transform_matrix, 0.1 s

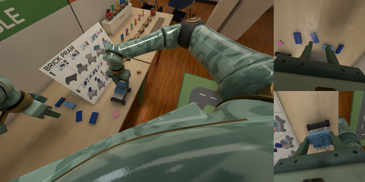R 430 -53 96, 0 0 -100, -66 -75 0, 63. L 358 283 151, 0 0 -100, 66 75 0, 41. Base. Camera 120 -24 555, 44 -18 -88, -38 -93 0
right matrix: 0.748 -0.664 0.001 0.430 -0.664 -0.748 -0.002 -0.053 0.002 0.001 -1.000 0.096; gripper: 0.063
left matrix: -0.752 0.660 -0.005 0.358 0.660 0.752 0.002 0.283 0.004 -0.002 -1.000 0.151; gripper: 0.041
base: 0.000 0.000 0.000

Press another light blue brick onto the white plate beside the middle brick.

right matrix: 0.749 -0.663 0.003 0.429 -0.663 -0.749 -0.001 -0.052 0.003 -0.002 -1.000 0.084; gripper: 0.053
left matrix: -0.752 0.660 -0.005 0.358 0.660 0.752 0.002 0.283 0.005 -0.002 -1.000 0.151
